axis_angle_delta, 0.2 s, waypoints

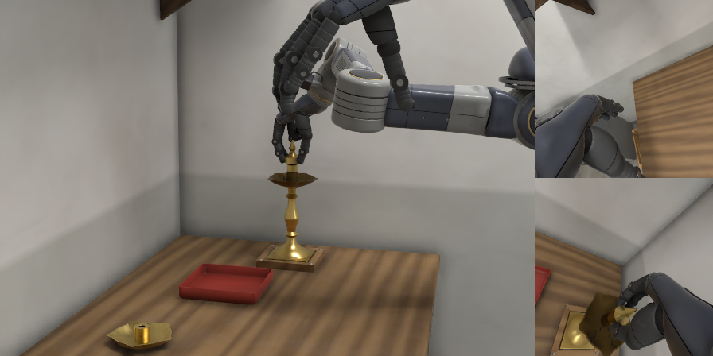R 457 -557 230, -1 0 -100, 77 -63 -1, 22, tips 16 29 124, 24 66 126, 5 66 125, -10 40 59, -21 40 54. L 502 329 445, 0 0 -100, -100 0 0, 96, tips 15 12 123, 21 -106 124, 4 -106 125, -13 -107 122, -28 -104 102. Base. Camera 637 1106 528, -7 -98 -20, -100 7 1

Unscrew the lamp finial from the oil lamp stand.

right position: 0.0 0.0 0.0; rotation: 0.01 -0.01 1.00 27.3; gripper: 0.8; thumb: 0.1 2.2 -0.7; index: -0.2 -1.4 -0.4; middle: 0.1 -1.0 -0.4; ring: 0.0 0.1 -0.2; little: 0.0 0.1 -0.2
left position: -0.1 -0.1 0.0; rotation: 0.13 -0.95 0.30 0.1
base: 0.0 0.0 0.0
